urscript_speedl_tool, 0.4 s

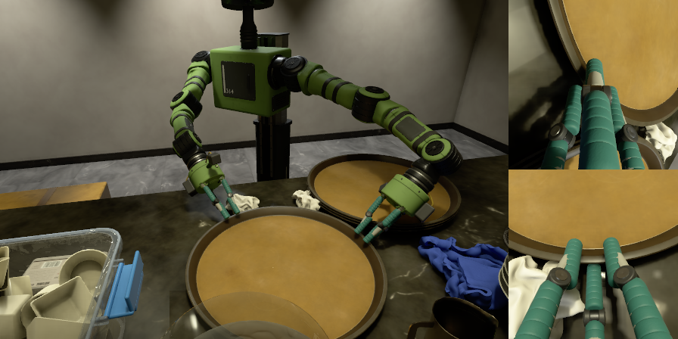R -75 453 652, 52 54 -66, -52 -42 -75, 23. L 235 453 558, -67 71 -23, -67 -71 -23, 24. Camera 1333, -1 45 89, 100 3 0

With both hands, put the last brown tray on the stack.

speedl(in_tool([-0.001, 0.001, 0.000, 0.00, 0.00, 0.00]), a=5) # right
rq_move(198) # right
speedl(in_tool([0.000, 0.000, 0.003, 0.00, 0.00, 0.00]), a=5) # left
rq_move(196) # left
